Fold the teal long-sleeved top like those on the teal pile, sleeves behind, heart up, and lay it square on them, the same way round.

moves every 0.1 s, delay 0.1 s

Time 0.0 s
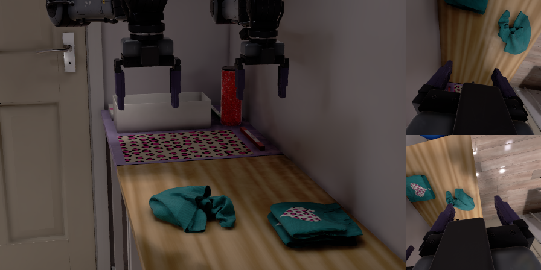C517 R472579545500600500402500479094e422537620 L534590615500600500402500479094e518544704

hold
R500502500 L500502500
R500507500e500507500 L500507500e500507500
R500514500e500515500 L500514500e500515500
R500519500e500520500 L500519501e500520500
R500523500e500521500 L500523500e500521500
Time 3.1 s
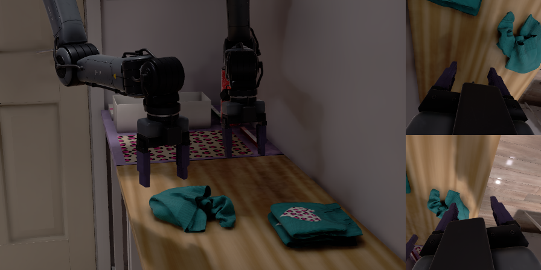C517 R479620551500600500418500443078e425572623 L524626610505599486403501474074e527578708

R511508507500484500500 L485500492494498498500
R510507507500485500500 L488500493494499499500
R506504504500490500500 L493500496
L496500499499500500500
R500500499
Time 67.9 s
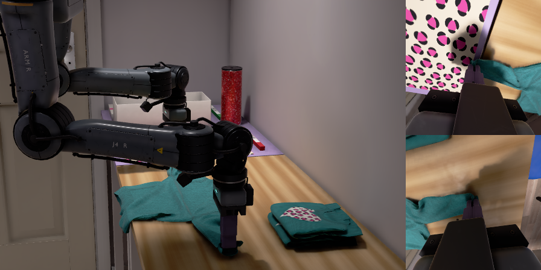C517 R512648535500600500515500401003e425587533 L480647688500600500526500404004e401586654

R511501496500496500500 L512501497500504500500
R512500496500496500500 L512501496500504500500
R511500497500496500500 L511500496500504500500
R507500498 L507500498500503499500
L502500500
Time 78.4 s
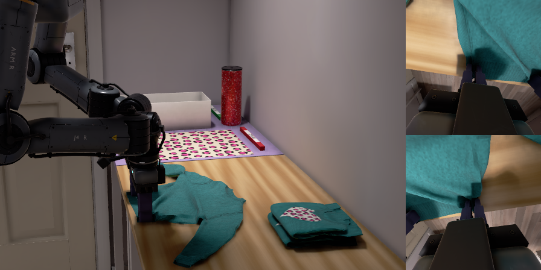C517 R466654579501600501521501402010e407585516 L458654618500600500520500402011e392582674

L499502500500500501503
R499504499499500500503
hold
R499504498500500500495 L499502500500500500495
hold
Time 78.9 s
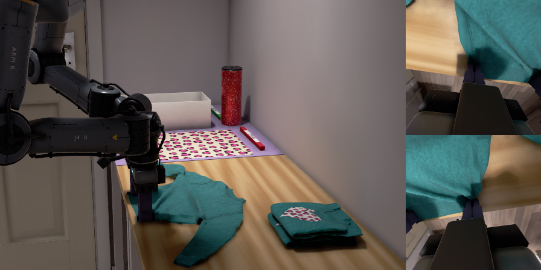C517 R466654579501600500521500402005e407585516 L458654618499600500520500402005e392582674

hold
hold
hold
hold
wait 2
R497500498 L497498501
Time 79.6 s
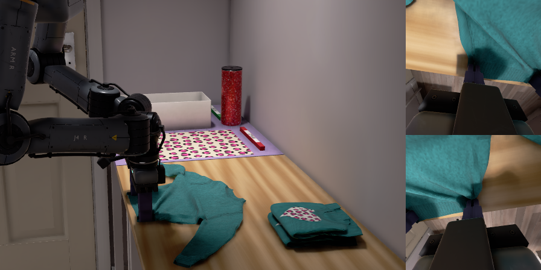C517 R466654579501600501521501402004e407585516 L458654618500600500521500402004e392582674

R494496498 L494494501
R494493499 L493491501
R495492499 L494492502
R494495498 L494495501
R492499498 L491500500
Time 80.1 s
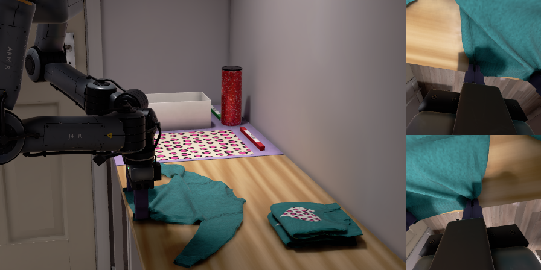C517 R464651578501600500521500402004e404584515 L456650619500600500521500402004e392581678

R491502498 L490502500
R492502498 L490502500
R492501498 L491501500
R492501498 L491501501
R495501498 L494501501
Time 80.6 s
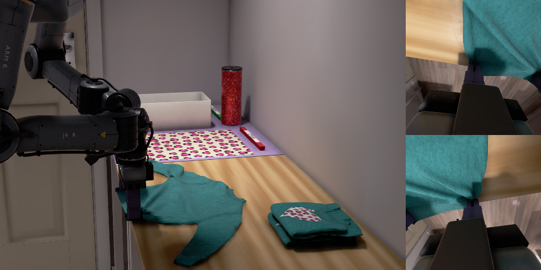C517 R459651578501600500521500402004e403583512 L451651619500600500520500402004e391580681

hold
hold
hold
R501501503 L497501502
R501502505 L495502504
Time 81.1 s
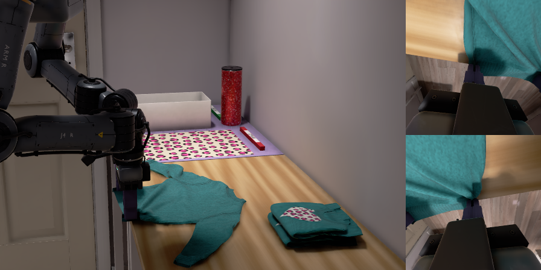C517 R458651577501600500521500402004e403582510 L449651619500600500520500402004e390579681

R501502506 L494502506
R501502506 L494502505
L496501503
hold
hold
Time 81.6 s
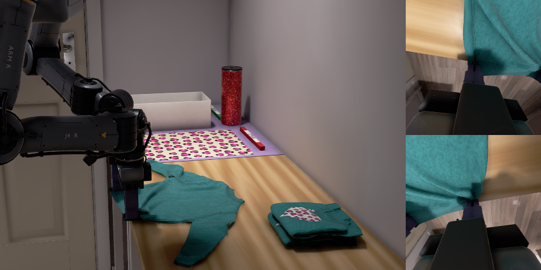C517 R459652580501600500521500402004e405583511 L446652621500600500520500402004e387578682

hold
R500500500500500500520 L502501501500500500521
R500498500500500500523 L504499502500500500524
R501490499 L503490502
R501482498499500500526 L501482503500500500527
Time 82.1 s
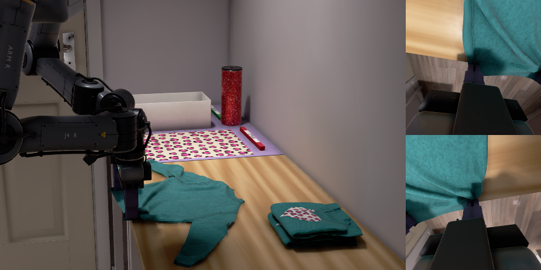C517 R459651580501600500521500402004e405583512 L447651621500600499520500402004e386578682

R500478498e481500517 L500479504
R501477497500501500500e479499520 L499477504501499500500
R507475490500503500500e476497522 L502475511501497500500
R512473483500504500500e475495526 L506473518500495500500
R513472480500505500500 L506472520500494501500e504492516
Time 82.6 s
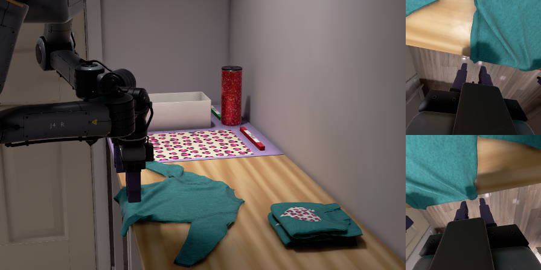C517 R461638576501600500518500402030e394582521 L448638626500600500523500403031e395576693

R513472479499506500500 L507472520500495501500e506492517
R515472479499506500500 L508472520500495500500
R515472479500506500500 L507472521500494500500
R514472480500506500500 L507473521500494500500
R513473481499505500500 L507475519501495500500
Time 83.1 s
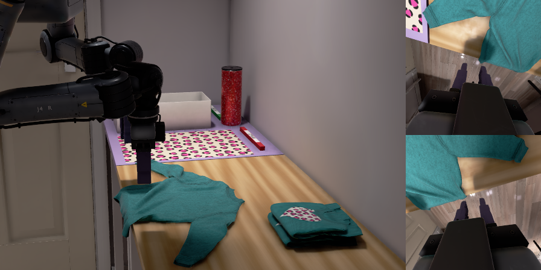C517 R469621563500600501506501400030e385579542 L453621638500600499535499406031e397570703

R509483488499503500500 L504484512501497500500
hold
hold
L500501499
hold
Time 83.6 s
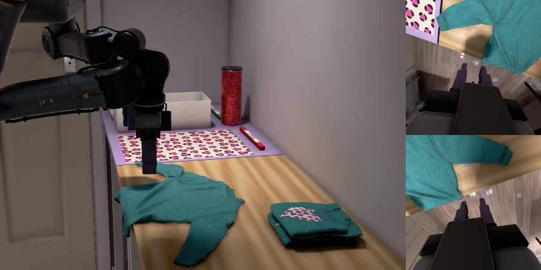C517 R471617560500600500503500400030e386579546 L454617641500600500537500407031e398569705

hold
hold
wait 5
R507509489500505500500 L503509511500496500500
R514517479500510500500 L507517522500491500500
R516520475500511500500 L507520524499490500500
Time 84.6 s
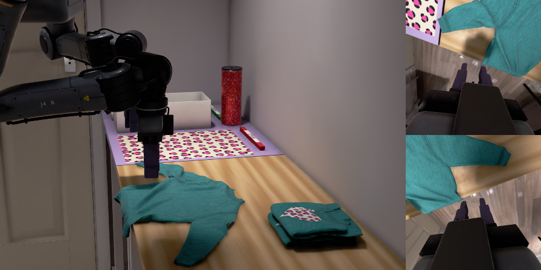C517 R473620557500600500498500400030e387580545 L455619644500600500541500409031e396569705

R517520475500511499500 L507521525500490500497
R517520475500511499500 L507521526501490500497
R517520475500511500500 L507521526501490500500
R516520476500512500500 L508521526500490499500
R515518477500511500500 L507519524500491499500e486511455
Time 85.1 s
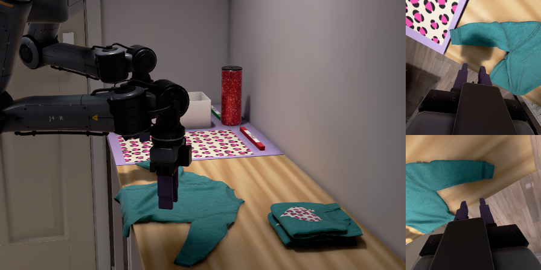C517 R482631543500600501477501403030e393582544 L459630658500600499558500419028e385573691

R509511485499506500500 L503512514501494500500e486506463
R503503496499502499500 L501504505e486501475
Le488498481
Le489498480
R501500500 Le490498479
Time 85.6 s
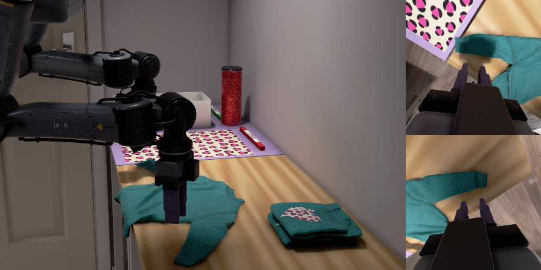C517 R485635538500600500469500405030e396583541 L460635664500600500564500423028e377576672

L500500500e491498480
L500500501e493498480
R505506493500503500500 L502506508500497500500e498502472
R512515482500508500500 L505515518500493500500
R513521481500508500500 L506521517500493500500
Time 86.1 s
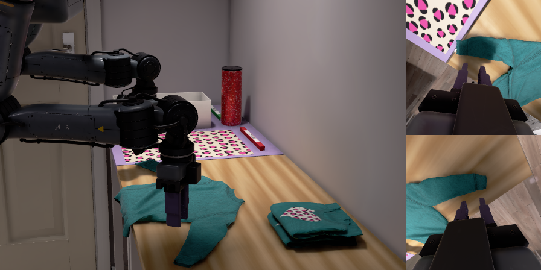C517 R487637536501600500466500406030e397584541 L461637666499600500566500425028e373576660

R508523489 L504524511
R503525495 L501525508
R503525496 L501525506
R504520496 L502520504
R502513498 L501513502
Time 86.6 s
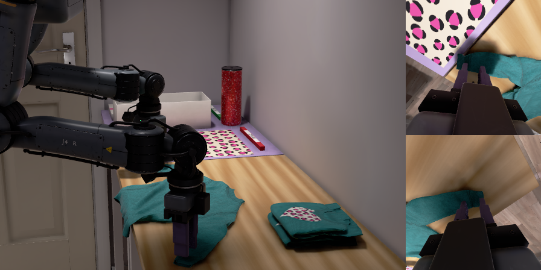C517 R490650531500600500461500408030e401585535 L462650672499600500570500428028e380579645

R499509501 L499509501
R499508501 L499508500
R500505500 L500505500
R499504500 L500502500
hold
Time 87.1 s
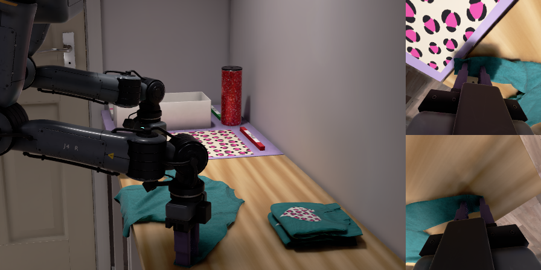C517 R491654531501600500461500408030e402585532 L463654672500600500570500428028e382579641

hold
R499504500500500500493 L499502500500500500492
hold
hold
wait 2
L499502500500500500503
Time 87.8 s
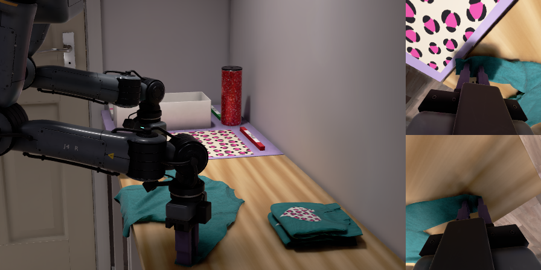C517 R491654530501600499461500408023e402586532 L463654672500600500569500428020e382579641

R498504500501500501495 L499502500500500500497
hold
R498504501500500500500
hold
hold
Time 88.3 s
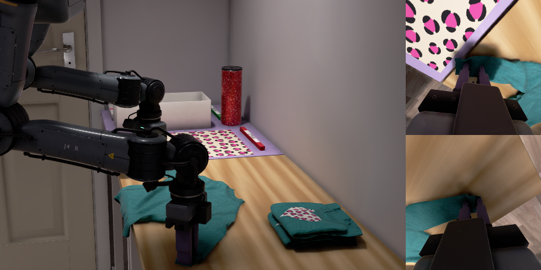C517 R491654530501600500461500408018e402586532 L463654672500600500569500428022e382579641

hold
R498504501500500500495 L499502500500500500495
hold
hold
hold
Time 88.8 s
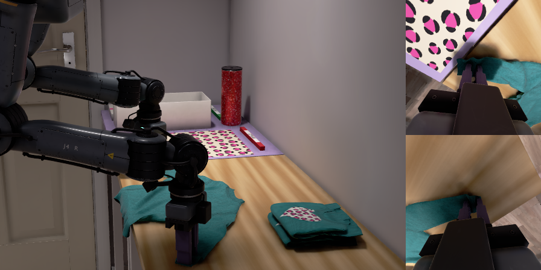C517 R491654530501600499461500408018e402586532 L463654672500600500569500428013e382579641

hold
hold
R498504500501500501495 L499502500500500501496
hold
hold
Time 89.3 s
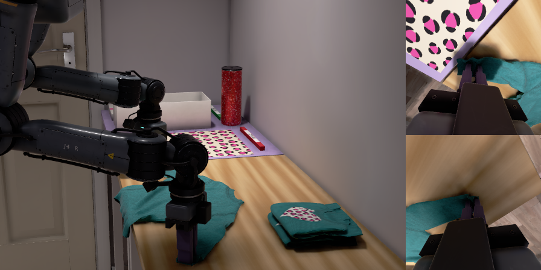C517 R491654530500600500460500408008e402586532 L463654672500600500569501428013e382579641

hold
hold
hold
R498504501500500500497 L499502500499500500497
hold
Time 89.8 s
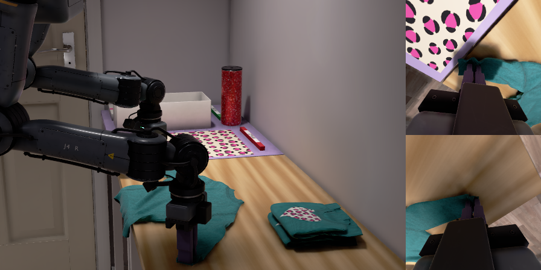C517 R491654530500600500460500408008e402586533 L463654672500600500569500428004e382579642

L499502499500500500504
hold
R498504500500499500504
hold
R498504500500500501495 L499502500500500500495
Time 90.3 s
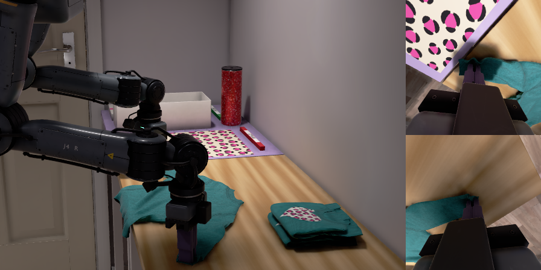C517 R491654530501600500461500408004e402586532 L463654672500600500569500428005e382579641

hold
hold
hold
hold
hold
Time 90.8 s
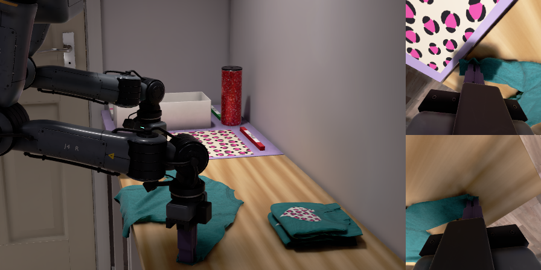C517 R491654530500600500461500408004e402586532 L463654672500600500569500428003e382579640

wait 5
Re496499502
hold
hold
hold
R498495504500499500500 L498501500
